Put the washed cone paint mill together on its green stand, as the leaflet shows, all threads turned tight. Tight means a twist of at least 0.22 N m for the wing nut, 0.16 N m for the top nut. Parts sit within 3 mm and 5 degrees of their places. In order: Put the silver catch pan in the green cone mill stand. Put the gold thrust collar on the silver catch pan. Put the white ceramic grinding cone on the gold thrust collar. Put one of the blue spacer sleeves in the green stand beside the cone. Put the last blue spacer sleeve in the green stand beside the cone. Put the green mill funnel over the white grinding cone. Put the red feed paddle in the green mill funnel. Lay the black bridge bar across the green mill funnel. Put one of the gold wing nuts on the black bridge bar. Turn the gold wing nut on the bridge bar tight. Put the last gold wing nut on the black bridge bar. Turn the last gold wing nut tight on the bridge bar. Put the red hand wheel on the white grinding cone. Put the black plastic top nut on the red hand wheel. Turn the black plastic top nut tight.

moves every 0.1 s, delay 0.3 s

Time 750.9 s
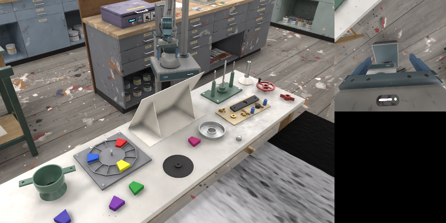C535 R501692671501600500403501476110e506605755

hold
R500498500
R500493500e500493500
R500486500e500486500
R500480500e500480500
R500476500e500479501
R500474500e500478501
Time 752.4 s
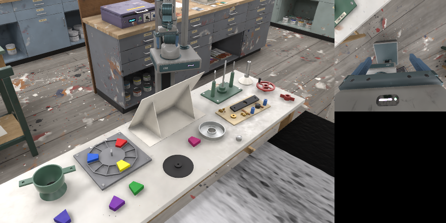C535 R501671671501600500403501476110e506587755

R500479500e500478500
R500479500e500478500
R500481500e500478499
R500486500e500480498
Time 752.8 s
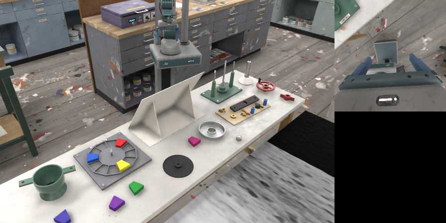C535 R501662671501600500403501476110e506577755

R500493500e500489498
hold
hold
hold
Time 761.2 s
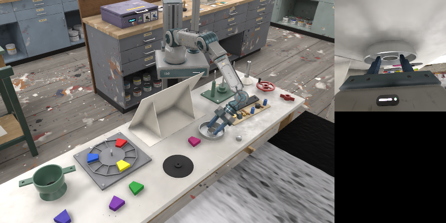C535 R559735536436571472541500409047e555639609

R500500500500500500490
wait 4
R500485501
R501469504
R502454511500501500500
R504450519500502500500
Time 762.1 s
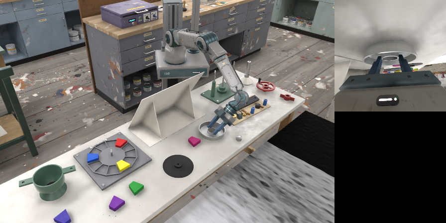C535 R559735536436571471541500409048e555639609

R507448522500504500500
R507448523500505500500e494465517
R506449523500505500500e494468517
R505449523500506500500e495469518
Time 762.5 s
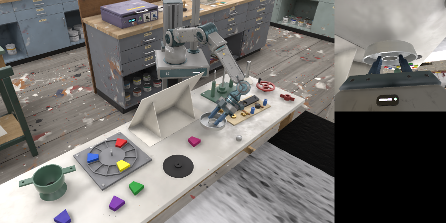C535 R560719540436571472540500408048e553626614

R506448523500506501500e496471519
R507448523500506501500
R507449524500505500500
R507449524500505500500
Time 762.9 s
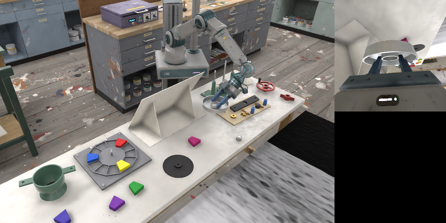C535 R563698550434571476533500406048e551611621

R506449524500506500500
R507450524500506500500
R509455530500507500500
R511464538500508500500
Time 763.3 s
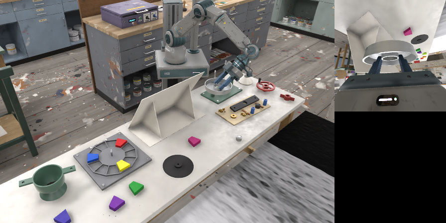C535 R566676559432571481527500404048e549600630

R513479546500510501500
R515493552501512501500
R516503554501513500500
R516509554500513500500
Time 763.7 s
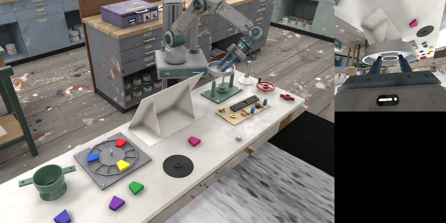C535 R569658571431571488517499401048e548592638

R516512554500512500500
R517514554500512500500
R517515554500512500500
R516515554500513500500
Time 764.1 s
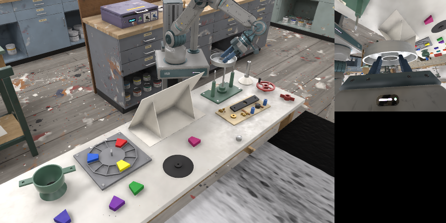C535 R575658593430571500500500400048e550588645

R516517553501513500500
R516517551501512500500
R514516544500509499500
R511514535500507499500
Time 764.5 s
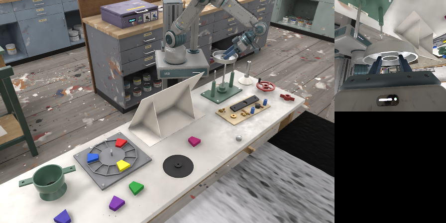C535 R582663616430571512483499402048e553587651

R507510523
R505507514
R502503507
hold
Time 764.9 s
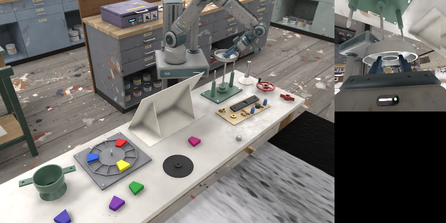C535 R587670634433571521469500405048e555586654

hold
hold
hold
hold
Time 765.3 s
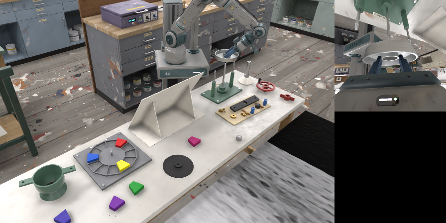C535 R588672638433571522468500405048e556586655

hold
R500508499501500501500
R500518499
R500531499
R500538499500500501500
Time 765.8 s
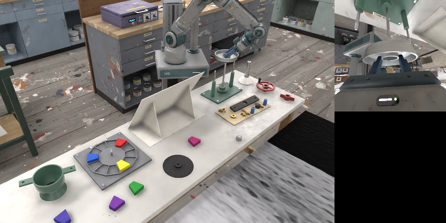C535 R588672638433571522468500405048e556586655

R500542499
R500543499
R500543500
R500543500
